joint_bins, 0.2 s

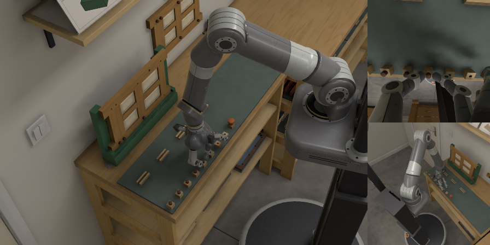R joints -21 51 -13 119 31 26 75, 455 80 45, -14 4 -99, -27 -96 0, 16, tips 0 -21 176, 30 124 157, 0 19 178, -30 125 157. Torso joints 953. Base. Camera 113 1133 1505, 24 -62 -75, -95 -31 -5

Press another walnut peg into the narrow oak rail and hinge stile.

128 128 128 128 128 128 128 0 128 129 128 128 128 128 128 125 128 128 128 128 128 128 128 128
